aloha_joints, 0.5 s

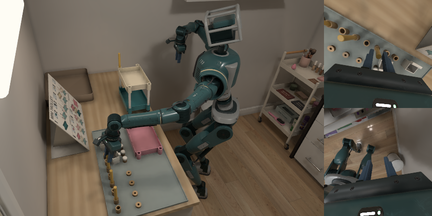R joints 107 58 -82 134 -69 99 49, 302 -197 223, 1 0 -100, 48 -88 0, 34. L joints 100 73 -107 51 -88 74 26, 453 691 108, 14 15 -98, 76 -66 1, 25. Torso joints 345. Base. Camera 66 1424 1049, 15 -77 -61, -97 -24 7
[1.742, 1.281, -1.876, 0.882, -1.531, 1.300, 0.461, 0.23, 1.867, 1.017, -1.438, 2.339, -1.198, 1.728, 0.858, 0.31, 0.345, 0.000, 0.000, 0.000]

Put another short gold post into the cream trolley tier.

[1.735, 1.282, -1.876, 0.884, -1.528, 1.291, 0.462, 0.00, 1.867, 1.017, -1.438, 2.339, -1.197, 1.728, 0.858, 0.31, 0.345, 0.000, 0.000, 0.000]
